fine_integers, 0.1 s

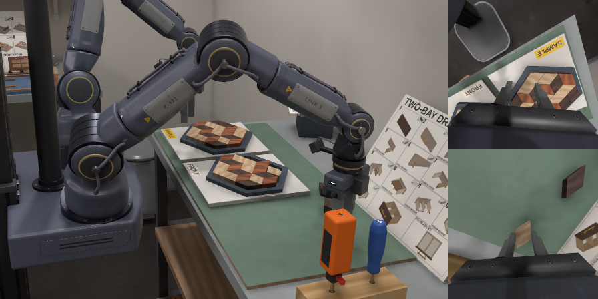R 560 -360 74, 0 1 -100, 87 49 0, 33. L 383 266 114, -1 0 -100, 56 83 0, 46. Base. Camera -65 -1374 707, 30 87 -38, 95 -32 3
56031,-36020,7408,-15791,-27138,-76,3327,38257,26633,11415,-9138,-30004,17,4628,0,0,0

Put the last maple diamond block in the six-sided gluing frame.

56016,-31412,8933,-15779,-27129,-49,2755,38282,26691,11387,-9138,-30007,34,4628,-7,-3,-2
